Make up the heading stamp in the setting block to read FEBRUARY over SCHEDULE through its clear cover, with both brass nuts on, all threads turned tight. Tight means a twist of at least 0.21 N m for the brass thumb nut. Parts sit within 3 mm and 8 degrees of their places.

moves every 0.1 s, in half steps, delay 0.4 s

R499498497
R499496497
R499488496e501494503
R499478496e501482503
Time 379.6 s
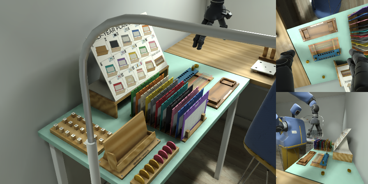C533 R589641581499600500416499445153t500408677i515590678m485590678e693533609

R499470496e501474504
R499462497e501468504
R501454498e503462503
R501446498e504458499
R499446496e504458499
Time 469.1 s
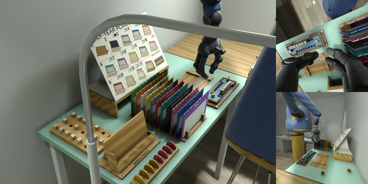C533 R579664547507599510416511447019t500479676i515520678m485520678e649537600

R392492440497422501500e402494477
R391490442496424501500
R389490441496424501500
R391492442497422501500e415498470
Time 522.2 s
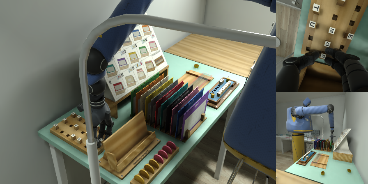C533 R464699469500600500540500592014t500481676i515517678m485518678e525550534

R518500485t500504499i500496499
R518500485
hold
R501502496
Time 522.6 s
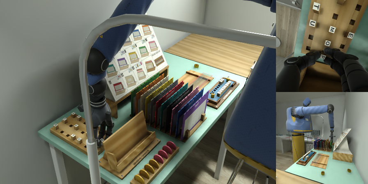C533 R465699468499600500540500592008t500484676i515515678m485516678e525550534

hold
hold
Ri500497499
Rt500501500i500499500m500499500
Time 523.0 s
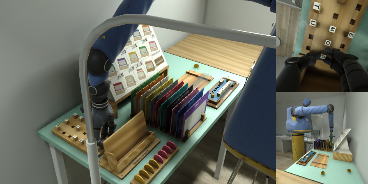C533 R467699467499600500540500592007t500485676i515515678m485515677e525550534

Rt500499500i500501500m500501500
Rt500497500i500502500m500502500
Rt500496500i500504500m500504500
Rm500503500
hold
Rt500497501i500503501m500502500
R503496497t500495501i500505501m500504500
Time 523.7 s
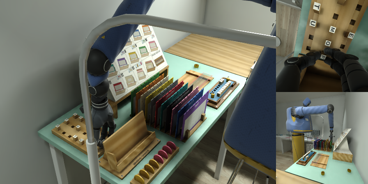C533 R467699467499600500540500592010t500484675i515515677m485517677e525550534

R503482497t500495501i500505501
R500464500i500504500m500501500
R490450509t500499500i500501500
R479448522m500499501
R460464547m500500501
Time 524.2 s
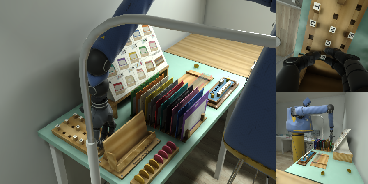C533 R467699467499600500540500592015t500481676i515518678m485519677e525550534

R441488568e505492508
R434498576e502502505
R432498577e501504503
R435498574
